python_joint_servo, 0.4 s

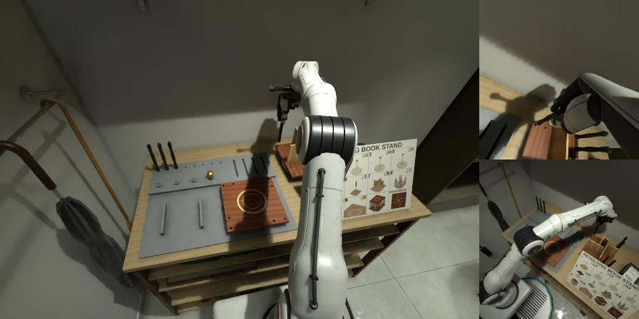R joints 20 42 56 -7 54 -28, 832 -234 1047, 0 0 -100, 98 -18 0, 3, tips 21 52 177, 34 76 178, 8 78 178, -14 61 80, -31 60 72. Torso joints 495. Base. Camera 25 139 1568, 72 -14 -68, -19 -98 0
arm.servo_j([0.347, 0.725, 0.973, -0.115, 0.943, -0.481])
arm.gripper.move(0.003)
arm.move_thumb(0.021, 0.052, 0.177)
arm.move_index(0.034, 0.076, 0.178)
arm.move_middle(0.008, 0.078, 0.178)
arm.move_ring(-0.014, 0.061, 0.080)
arm.move_little(-0.031, 0.060, 0.072)
torso.move(0.495)
base.move(0.000, 0.000, 0.000)

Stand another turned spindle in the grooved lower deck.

arm.servo_j([0.347, 0.725, 0.983, -0.110, 0.929, -0.478])
arm.gripper.move(0.000)
arm.move_thumb(0.022, 0.063, 0.174)
arm.move_index(0.032, 0.070, 0.176)
arm.move_middle(0.008, 0.073, 0.175)
arm.move_ring(-0.014, 0.061, 0.079)
